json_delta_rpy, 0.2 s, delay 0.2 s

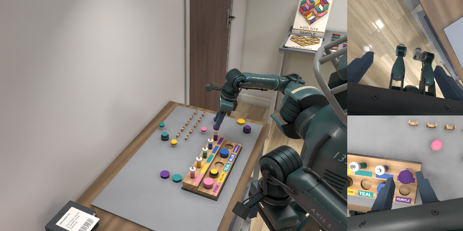R 225 -473 143, 26 -10 -96, -37 -93 0, 39. L 376 154 287, 0 0 -100, 0 -100 0, 110. Base. Camera 678 528 913, -21 -80 -56, -96 27 -3

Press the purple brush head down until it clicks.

{"right": {"position": {"x": 0.3, "y": -0.1, "z": 0.1}}}
